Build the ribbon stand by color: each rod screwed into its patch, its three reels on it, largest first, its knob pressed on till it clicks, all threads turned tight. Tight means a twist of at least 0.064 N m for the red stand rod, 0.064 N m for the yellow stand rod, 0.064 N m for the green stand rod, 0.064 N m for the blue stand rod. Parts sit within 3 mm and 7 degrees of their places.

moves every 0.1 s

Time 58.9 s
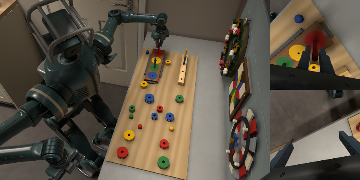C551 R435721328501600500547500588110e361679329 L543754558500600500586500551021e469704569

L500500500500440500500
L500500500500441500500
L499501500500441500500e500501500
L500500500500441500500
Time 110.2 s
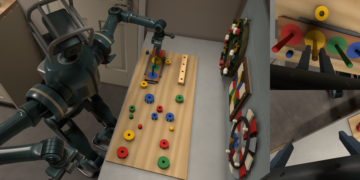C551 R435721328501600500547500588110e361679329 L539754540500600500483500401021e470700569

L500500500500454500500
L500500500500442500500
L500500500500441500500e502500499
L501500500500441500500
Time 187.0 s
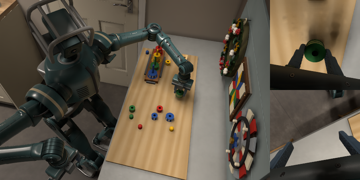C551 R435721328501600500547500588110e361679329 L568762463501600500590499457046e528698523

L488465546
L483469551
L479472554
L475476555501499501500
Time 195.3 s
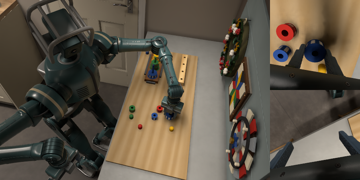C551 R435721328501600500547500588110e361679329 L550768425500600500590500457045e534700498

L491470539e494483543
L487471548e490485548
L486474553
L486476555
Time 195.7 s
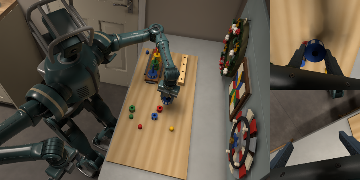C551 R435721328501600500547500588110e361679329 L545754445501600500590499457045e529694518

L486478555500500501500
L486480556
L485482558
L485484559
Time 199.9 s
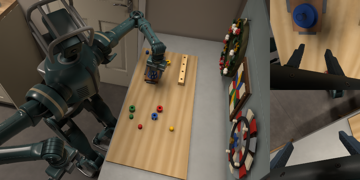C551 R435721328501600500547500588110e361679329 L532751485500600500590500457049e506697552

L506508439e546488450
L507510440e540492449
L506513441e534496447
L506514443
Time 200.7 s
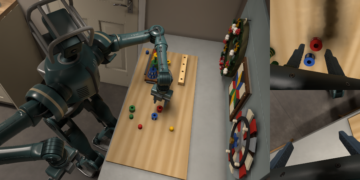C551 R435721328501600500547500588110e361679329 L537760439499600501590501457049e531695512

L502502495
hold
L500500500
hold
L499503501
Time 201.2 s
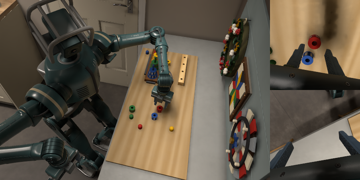C551 R435721328501600500547500588110e361679329 L537761437500600500590500457049e532695511

L499507502
L500514503
L500522503
L500523503
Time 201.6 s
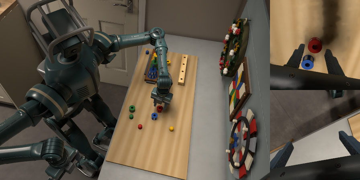C551 R435721328501600500547500588110e361679329 L537767438500600500590500457049e532698511

L500519501
L500511500
hold
hold
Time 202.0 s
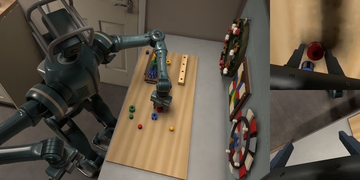C551 R435721328501600500547500588110e361679329 L537772438500600500590500457049e532701511

hold
L501500500500500500460
L501500500500500500460
L500500500500500500460
L500500500500500500462
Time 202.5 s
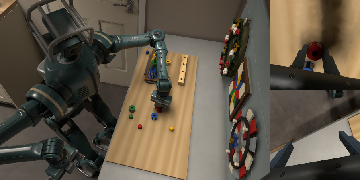C551 R435721328501600500547500588110e361679329 L537772438500600500590500457035e532701511

hold
hold
L500496501
L500489501
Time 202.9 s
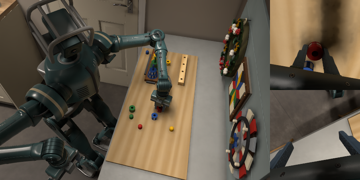C551 R435721328501600500547500588110e361679329 L537771438500600500590500457034e532700511

L500481510e496488513
L501475525
L502471541
L503470551
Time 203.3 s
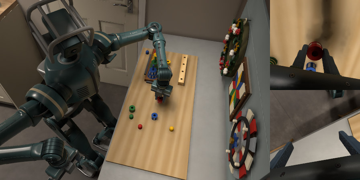C551 R435721328501600500547500588110e361679329 L538760451500600500590500457034e528696521

L503472559
L503475561
L503477562
L503478563
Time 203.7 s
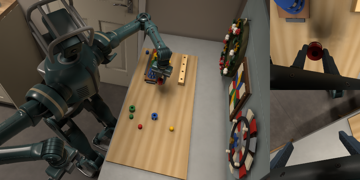C551 R435721328501600500547500588110e361679329 L539751474500600499590499457034e514695544

L503481564
L504482565
L504484565
L504485565
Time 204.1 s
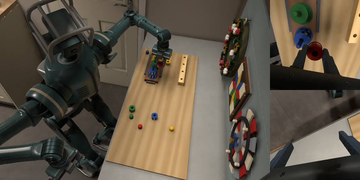C551 R435721328501600500547500588110e361679329 L540742504500600499590500457034e495699560

L504488566e462513517
L504490566e466514514
L504492566e471512510
L504494567e474505508
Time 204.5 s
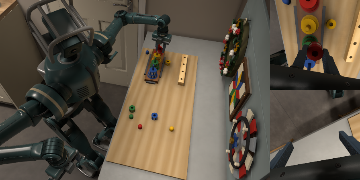C551 R435721328501600500547500588110e361679329 L541738529500600499590500457034e480704566

L504497566e477496507
L504501562e482492505
L504505550e489494503
L503507531
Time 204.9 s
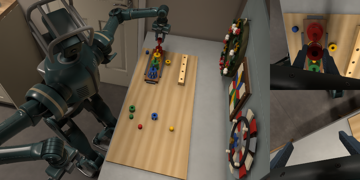C551 R435721328501600500547500588110e361679329 L543739556500600500590500457034e472702569

L501507516
L501504506
hold
hold
hold
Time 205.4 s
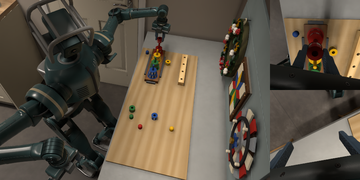C551 R435721328501600500547500588110e361679329 L543740558500600500590500457034e471702569

L500501499
L501503499
L501506500
L501507500
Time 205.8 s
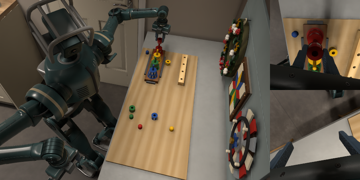C551 R435721328501600500547500588110e361679329 L543742558500600500590500457034e471702569

L500509500
L500512500
L499519500
L499524500
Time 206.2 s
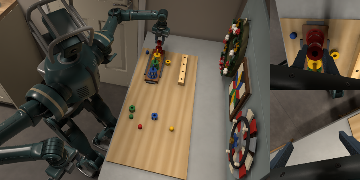C551 R435721328501600500547500588110e361679329 L543748558500600500590500457034e470702569

L499522500
L500515500
L500507500
hold
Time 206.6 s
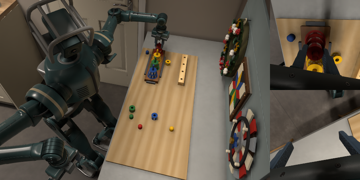C551 R435721328501600500547500588110e361679329 L543754558500600500590500457034e469702569

hold
L500501500500500500511
hold
hold
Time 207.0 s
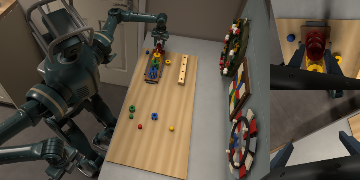C551 R435721328501600500547500588110e361679329 L543754558500600500590500457045e469702569

hold
L501495500
L501489500
L501479499500495500503e505502499
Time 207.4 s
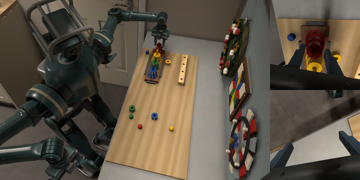C551 R435721328501600500547500588110e361679329 L543752558500600500590500457045e469702569

L503469496500486500500e509503498
L508470490500474500500
L515481482500462500500
L518498476500453500500
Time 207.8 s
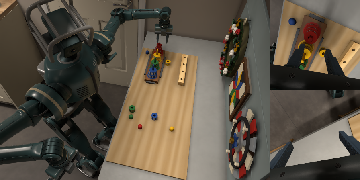C551 R435721328501600500547500588110e361679329 L548741552500600500600500500048e475702568

L519512475500449500500
L518523476500447500500
L516527479500448500500e517499494
L514530481500448500500e517501493
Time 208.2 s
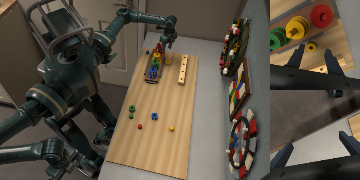C551 R435721328501600500547500588110e361679329 L555751542500600500572500570048e483700565

L513530483500451500500
L510526486500461499500
L507520491500477499500
L504512495500490500500
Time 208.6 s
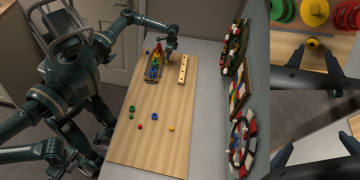C551 R435721328501600500547500588110e361679329 L559761537500600500532500595048e489700563

hold
hold
hold
hold
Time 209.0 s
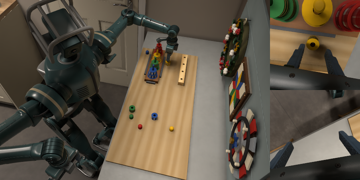C551 R435721328501600500547500588110e361679329 L559761537500600500531500595048e490700563

L499505499
L498511497
L498518496
L499523497
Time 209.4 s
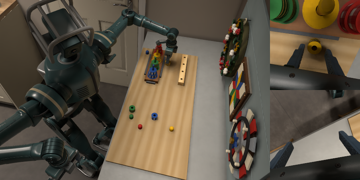C551 R435721328501600500547500588110e361679329 L559765536500600500531500595048e490700563

L499520499
L499514500
L500507499
hold
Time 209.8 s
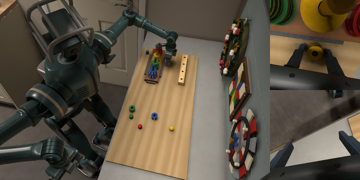C551 R435721328501600500547500588110e361679329 L559772535500600500531500595048e491700562

hold
hold
L500500501500500499460
L500500500500500499460
L500500500500500500460
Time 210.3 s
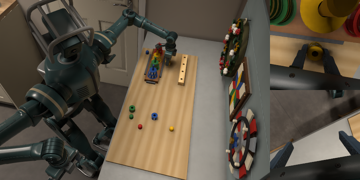C551 R435721328501600500547500588110e361679329 L559772535501600500531500595034e491700562

L500500500500500500464
hold
hold
L500497500
L500491500
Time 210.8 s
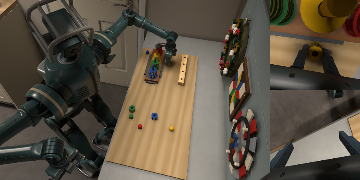C551 R435721328501600500547500588110e361679329 L559772536500600500531500595034e491700562

L498480500
L495468501
L489458503
L483452504e483503506
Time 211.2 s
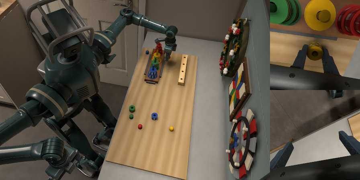C551 R435721328501600500547500588110e361679329 L556759536501600500531500595034e487699564

L478450505e481506507
L473452506
L472463506
L472478506
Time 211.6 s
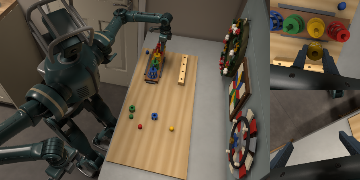C551 R435721328501600500547500588110e361679329 L545740539501600500531499595034e478701567

L478493504
L487505503
L495508501
hold
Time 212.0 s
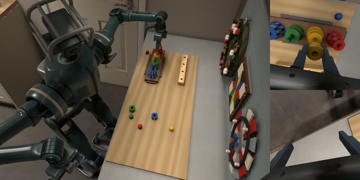C551 R435721328501600500547500588110e361679329 L539739540501600500531500595034e472702569

hold
hold
L499502500
L499504501500500501500
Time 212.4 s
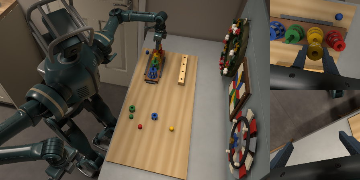C551 R435721328501600500547500588110e361679329 L539740540500600500531500595034e472702569

L499506501
L500508500
L500510500
L500512500
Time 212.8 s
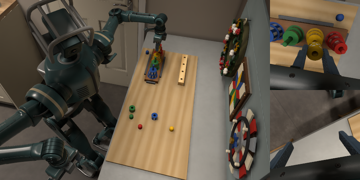C551 R435721328501600500547500588110e361679329 L539744540500600500531500595034e471702569

L499518500
L499524500e497504500
L500522500
L500515500
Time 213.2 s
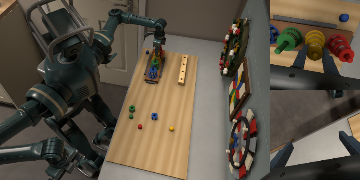C551 R435721328501600500547500588110e361679329 L539753540500600500531500595034e470703569

L500508500
hold
hold
hold
L500501500499500500512
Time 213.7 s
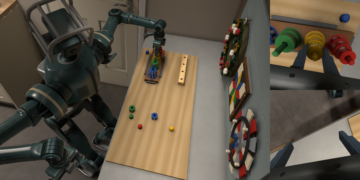C551 R435721328501600500547500588110e361679329 L539754540500600500531500595034e470703569

hold
hold
hold
L500495500
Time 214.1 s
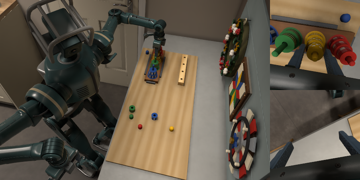C551 R435721328501600500547500588110e361679329 L539754540500600499531501595046e470703569

L500488500
L500480495500500500503
L499472487
L496472472500502500500
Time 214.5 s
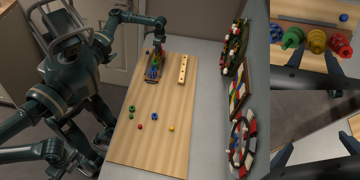C551 R435721328501600500547500588110e361679329 L538748539500600499531501595049e471702569

L491479454500504500500
L487488442500505500500
L484496439500506500500e529497490
L481501438500507500500e532497489
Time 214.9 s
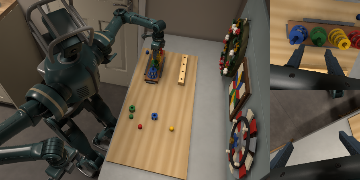C551 R435721328501600500547500588110e361679329 L534740519500600500536500593049e481701566

L480505439500507501500
L478508440499507501500
L477511440499507500500
L475513440499508500500
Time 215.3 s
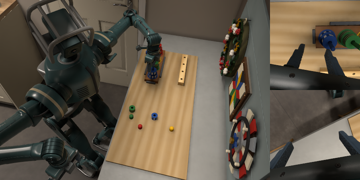C551 R435721328501600500547500588110e361679329 L526742493500600500546500589049e497698559

L474515441499508501500
L473516443499507501500e547494455
L471517444500507500500e547492448
Re500498501 L471518446500507500500e543497441
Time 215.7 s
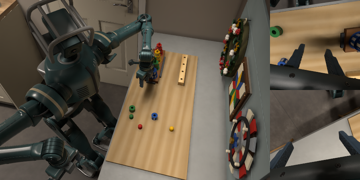C551 R435721328501600500547500588110e361679329 L513749465500600501556500583049e518695540

L470520446499507500500e538504434
L470520449499506500500e531506434
L471520453499505500500e522509433
L477516463499504500500e513509447
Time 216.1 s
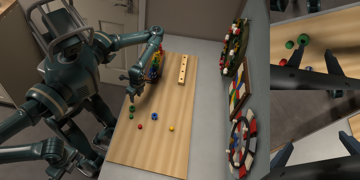C551 R435721328501600500547500588110e361678329 L500758444500600501564499577049e532697511

L484511475e506507466
L491506486
L497503495
hold
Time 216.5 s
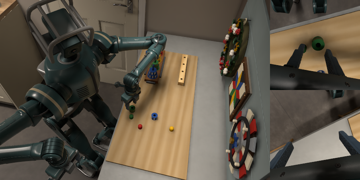C551 R435721328501600500547500588110e361679329 L496761437500600500565500576049e533700501

L500500500
hold
L501503501
L502507503
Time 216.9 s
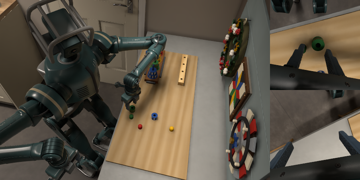C551 R435721328501600500547500588110e361679329 L496762437500600500565500576049e533700501

L502514505
L502522505
L502524504
L501519502
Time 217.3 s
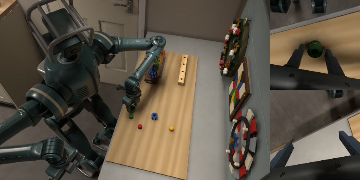C551 R435721328501600500547500588110e361679329 L497770439500600500565500576049e533704503

L501511500
hold
L500501500
hold
hold
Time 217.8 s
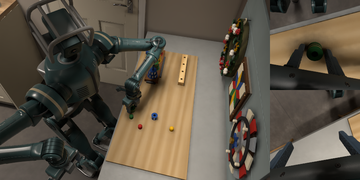C551 R435721328501600500547500588110e361679329 L497772439500600500565500576049e533706504

L500500500500500500460
L500500500500500500460
L500500500500500500460
L500500500500500500461
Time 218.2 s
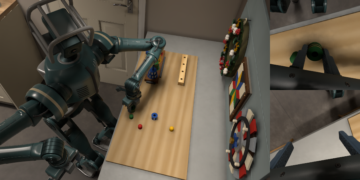C551 R435721328501600500547500588110e361679329 L497772439500600500565500576035e533706504

hold
hold
L500496500
L501490500
L505483505
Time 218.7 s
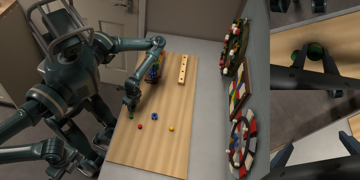C551 R435721328501600500547500588110e361679329 L497770439500600500565500576035e533705504

L512476514
L520472524
L527470534
L529470542e477482560
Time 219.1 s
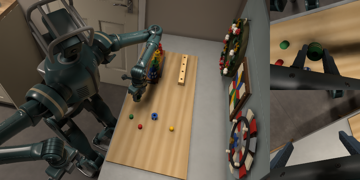C551 R435721328501600500547500588110e361679329 L506757451500600499565501576035e529699519

L530471546
L529474547
L528476548
L527478550
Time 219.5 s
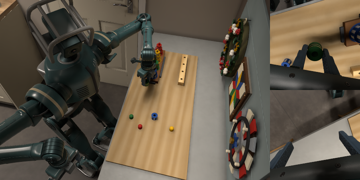C551 R435721328501600500547500588110e361679329 L518746471500600499565501576035e515695544

L526480552
L524483554
L523485555
L521488557
